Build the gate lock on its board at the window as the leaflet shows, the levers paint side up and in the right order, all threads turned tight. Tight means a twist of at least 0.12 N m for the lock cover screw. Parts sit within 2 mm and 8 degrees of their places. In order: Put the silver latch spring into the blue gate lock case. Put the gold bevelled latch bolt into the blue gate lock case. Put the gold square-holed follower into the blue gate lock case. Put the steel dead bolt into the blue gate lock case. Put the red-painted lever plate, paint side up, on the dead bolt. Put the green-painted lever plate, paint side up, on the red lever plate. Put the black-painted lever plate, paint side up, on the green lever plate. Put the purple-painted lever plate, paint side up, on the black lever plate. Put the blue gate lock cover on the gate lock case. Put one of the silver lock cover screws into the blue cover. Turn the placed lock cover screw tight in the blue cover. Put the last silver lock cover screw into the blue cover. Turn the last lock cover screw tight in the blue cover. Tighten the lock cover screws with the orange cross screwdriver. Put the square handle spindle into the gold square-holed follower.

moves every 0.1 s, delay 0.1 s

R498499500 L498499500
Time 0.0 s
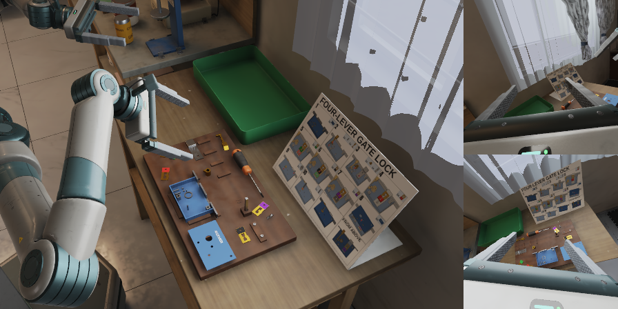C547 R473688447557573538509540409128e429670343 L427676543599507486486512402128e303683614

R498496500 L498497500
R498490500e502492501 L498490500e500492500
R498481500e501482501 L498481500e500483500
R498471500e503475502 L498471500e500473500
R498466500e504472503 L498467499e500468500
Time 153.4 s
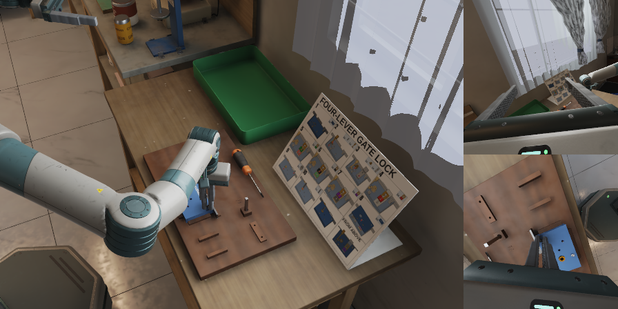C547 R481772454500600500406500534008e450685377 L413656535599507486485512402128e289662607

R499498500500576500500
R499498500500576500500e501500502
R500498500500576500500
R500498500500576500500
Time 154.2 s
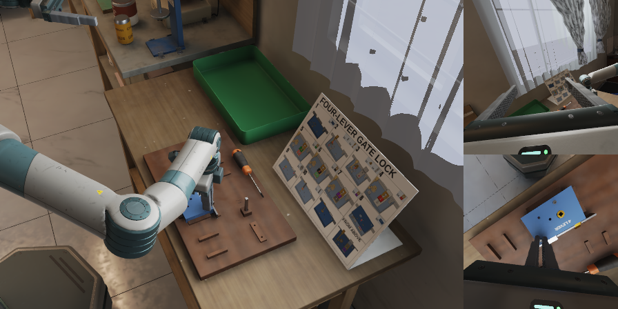C547 R481772454499600500545500589008e450686377 L413656535599507486485512402128e290662607

R499498499500576500500
R499498499500576499500
R499498499499576500500e501500502
R499498499499559500500
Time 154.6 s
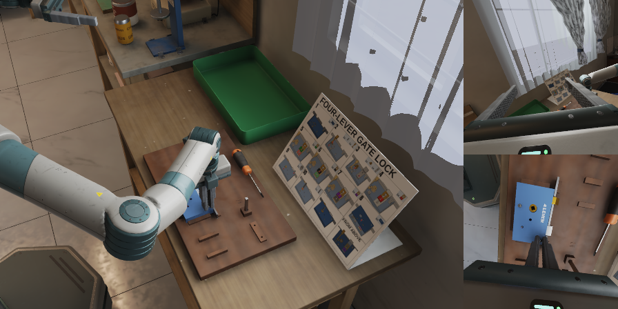C547 R481772454500600500597500525008e449687377 L413656535599507486485512402128e290662607

R499498499500536500500
hold
hold
hold
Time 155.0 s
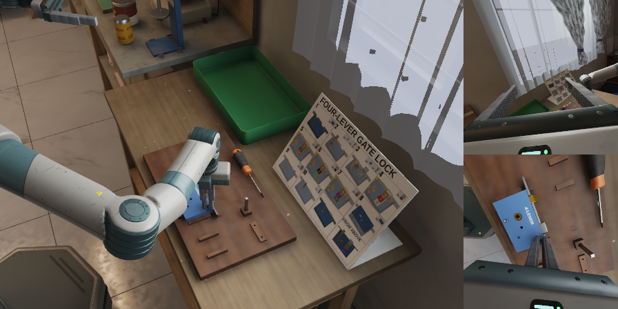C547 R481772454500600501600500494008e450686377 L413656535599507486485512402128e290662607

hold
R499498499499477500510
R499498499499453499505
R499498500500433499500
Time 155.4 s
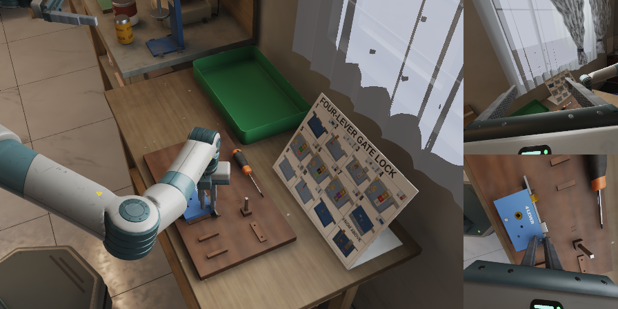C547 R482772454500600500599500512017e450686377 L413655535599507486485512402128e290662607

R498499501500426499500
R498499500500425500500
R498499500500424500500
R499499500500424500500
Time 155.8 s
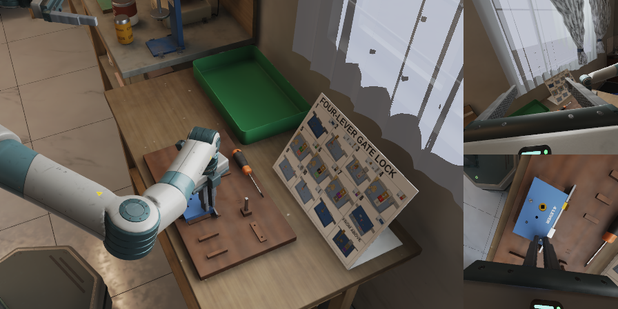C547 R481772454500600500558500582013e450686377 L413656535599507486485512402128e290662607

R499499500500424499500
R499499500500424499500e502497503
R498498500500424499500
R498498500500424499500
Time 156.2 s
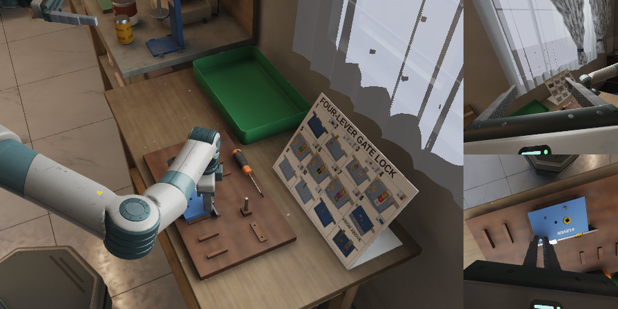C547 R481772454500600500477500597013e450685377 L413656535599507486486512402128e289662607

R499498500500424499500
R499499500500424499500
R499499500500424500500
R499499500500424500500
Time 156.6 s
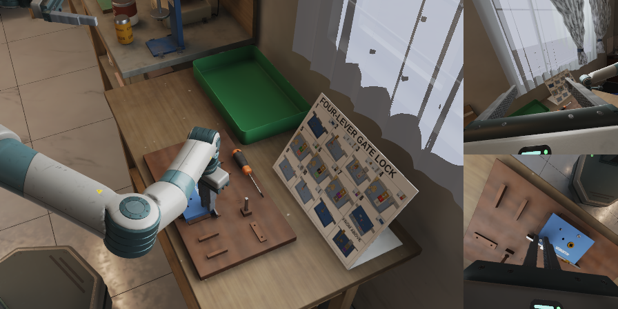C547 R481772454500600500412500547013e450685377 L413656535599507486485512402128e289662607

R499498500500424499500
R499498500500424499500e502497503
R499498499500424499500
R499498499500424499500
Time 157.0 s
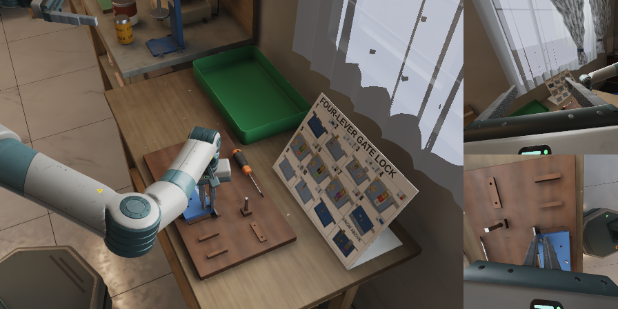C547 R481772454500600500403500474013e450685377 L413656535599507486485512402128e290662607

R499499499500425499500
R498499500500425499500
R498499500500424499500
R498498500500424500500
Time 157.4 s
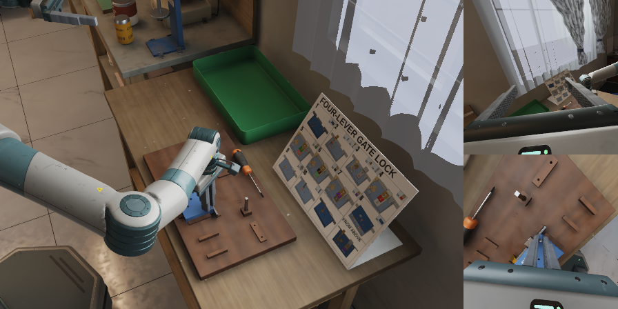C547 R481772454500600500465500406013e450684377 L413656535599507486485512402128e290662607

R499498500500424500500
R499498500500424500500e502497503
R499499500500424499500
R499499500501425499500
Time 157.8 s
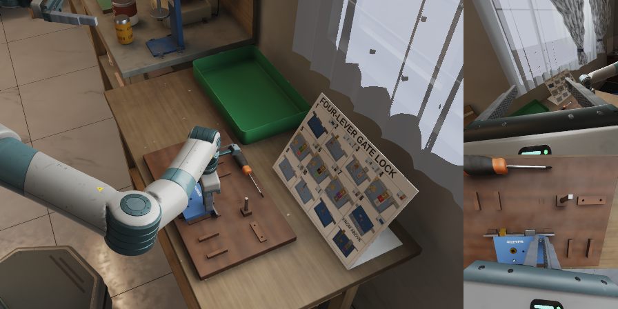C547 R481772454500600500547500412013e451683378 L413656535599507486485512402128e289662607

R499499500501441500500
R498499500500464500500
hold
hold
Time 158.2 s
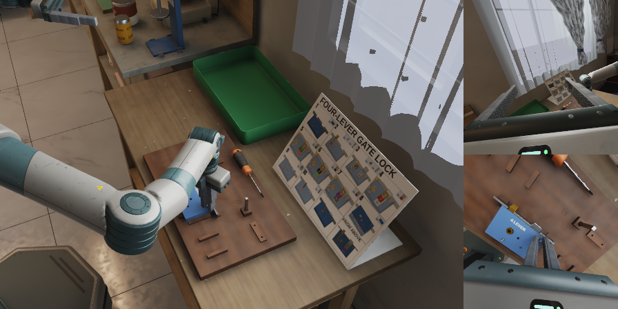C547 R481772454500600500585500447013e451683377 L413655535599507486485512402128e289662607

hold
hold
R499498500500524500487
R499498500500547500500
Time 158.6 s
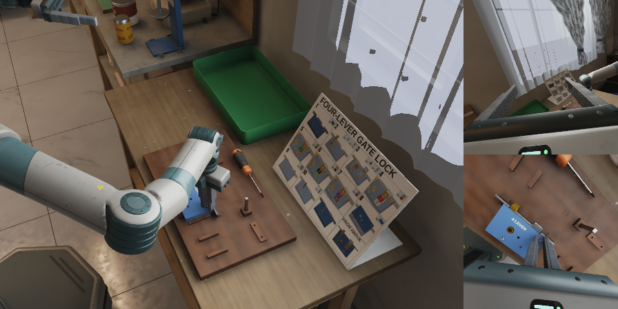C547 R481772454500600500583500444008e451683377 L413656535599507486485512402128e289662607

R499499500500567500500
R499499500500573500500
R499499500500575500500
R499498500500576500500e501500502
